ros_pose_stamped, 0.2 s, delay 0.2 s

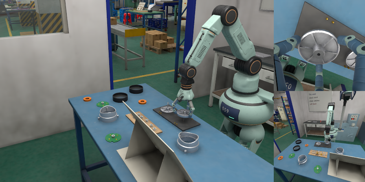R 422 -39 75, 0 0 -100, -1 -100 0, 83, tips 0 -51 146, 42 24 146, -43 24 146. Base. Camera 1262 940 749, -44 -81 -39, -88 48 0
pose: {position: {x: 0.4223, y: -0.0389, z: 0.0751}, orientation: {x: -1.000, y: 0.003, z: 0.002, w: 0.002}}
gripper: {position: 0.0830}
thumb: {thumb_x: 0.0000, thumb_y: -0.0508, thumb_z: 0.1463}
index: {index_x: 0.0423, index_y: 0.0243, index_z: 0.1464}
middle: {middle_x: -0.0426, middle_y: 0.0239, middle_z: 0.1465}
base: {forward: 0.0000, left: 0.0000, turn_left: 0.000}

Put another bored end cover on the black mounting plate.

pose: {position: {x: 0.4223, y: -0.0389, z: 0.0377}, orientation: {x: -1.000, y: 0.003, z: 0.002, w: 0.002}}
gripper: {position: 0.0680}
thumb: {thumb_x: 0.0000, thumb_y: -0.0340, thumb_z: 0.1441}
index: {index_x: 0.0198, index_y: 0.0113, index_z: 0.1415}
middle: {middle_x: -0.0206, middle_y: 0.0113, middle_z: 0.1422}
